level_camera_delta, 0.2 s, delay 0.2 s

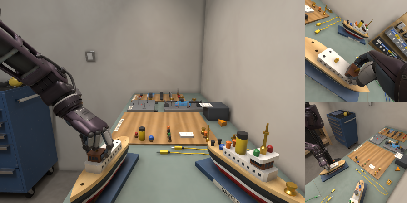R -139 231 392, 0 100 0, 97 0 -25, 29, tips 12 19 104, 20 60 105, 5 60 105, -8 35 47, -18 35 42. Base. Camera 357, 0 26 97, 100 1 0

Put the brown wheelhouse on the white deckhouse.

R500500500500500500502t500498500i500502500m500502500r500499501l500500500 B500500500
